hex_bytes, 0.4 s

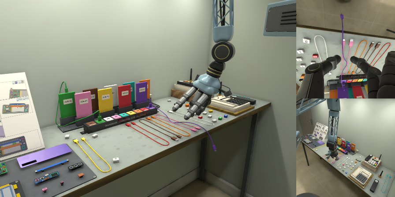R 212 332 898, -31 95 10, -68 -14 -72, 28, tips 0 -26 176, 30 122 159, 0 24 178, -30 126 155. Base. Camera 1231, 0 29 96, 100 0 0

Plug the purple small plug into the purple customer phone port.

CDF7ED82494F96B8FFD13800800800800800800800800800800800800800800800
